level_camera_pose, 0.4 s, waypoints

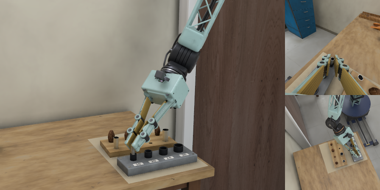R -20 449 1098, -47 64 -60, -79 -1 61, 13. Camera 1311, 0 27 96, 100 -1 0
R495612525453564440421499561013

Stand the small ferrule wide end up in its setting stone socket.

R495616525453565440421500561000
